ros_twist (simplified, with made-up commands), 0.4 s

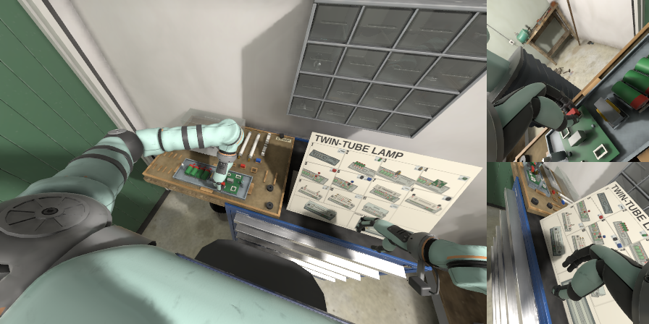R 281 -281 1060, 0 0 -100, 82 57 0, 37, tips 13 15 104, 20 64 106, 5 64 105. L 336 195 1029, 12 1 -99, 99 0 12, 6, tips 13 -31 104, 20 -49 105, 6 -50 105. Base. Head 18 52. Camera 65 22 1560, 58 19 -79, 31 -95 0

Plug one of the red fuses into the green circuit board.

right_twist: {linear: {x: 0.000, y: 0.000, z: 0.000}, angular: {x: 0.00, y: 0.00, z: 0.00}}
right_gripper: {position: 0.037}
right_thumb: {thumb_x: 0.000, thumb_y: 0.000, thumb_z: 0.000}
right_index: {index_x: 0.000, index_y: 0.000, index_z: 0.000}
right_middle: {middle_x: 0.000, middle_y: 0.000, middle_z: 0.000}
left_twist: {linear: {x: -0.002, y: -0.001, z: -0.006}, angular: {x: -0.04, y: 0.13, z: 0.04}}
left_gripper: {position: 0.000}
left_thumb: {thumb_x: 0.000, thumb_y: 0.000, thumb_z: 0.000}
left_index: {index_x: 0.000, index_y: 0.000, index_z: 0.000}
left_middle: {middle_x: 0.000, middle_y: 0.000, middle_z: 0.000}
cmd_vel: {linear: {x: 0.000, y: 0.000}, angular: {z: 0.000}}
head: {pan: 0.00, tilt: 0.00}
